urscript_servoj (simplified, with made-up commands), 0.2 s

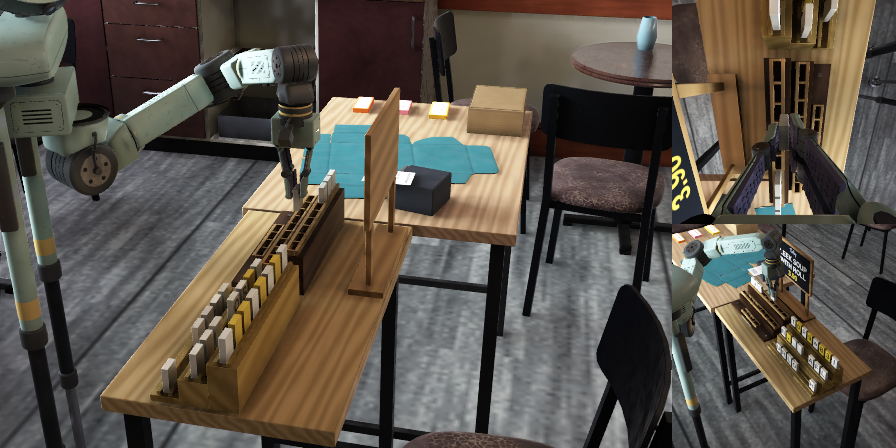R joints -35 107 69 104 68 105 39, 644 -160 183, 0 -1 -100, -91 41 0, 11. Torso joints 584. Base. Camera 438 -1716 852, 16 89 -43, 98 -18 0
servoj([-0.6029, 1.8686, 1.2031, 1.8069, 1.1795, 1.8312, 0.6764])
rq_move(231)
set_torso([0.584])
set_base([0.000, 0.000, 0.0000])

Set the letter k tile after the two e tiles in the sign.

servoj([-0.6976, 1.8884, 1.2349, 1.7685, 1.1816, 1.8154, 0.8140])
rq_move(236)
set_base([0.000, 0.000, 0.0002])
